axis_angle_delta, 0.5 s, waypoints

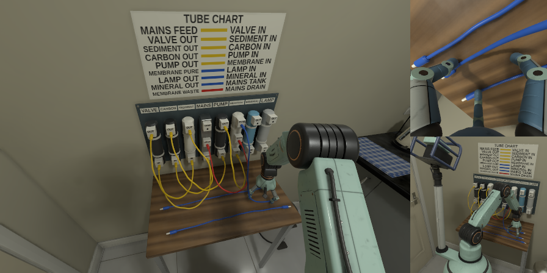R 486 -172 819, -3 -7 -100, 86 51 -6, 98, tips 0 -50 147, 60 36 146, -44 24 147. Base. Head -8 36. Camera 59 198 1547, 80 -11 -59, -14 -99 0

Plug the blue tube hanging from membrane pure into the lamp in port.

position: 0.5 0.4 0.6; rotation: 0.60 0.80 0.01 0.6; gripper: 8.5; thumb: 0.0 0.0 0.0; index: -1.6 -1.0 0.0; middle: 0.0 0.0 0.0
base: 0.0 0.0 0.0
head: 0.1 0.0
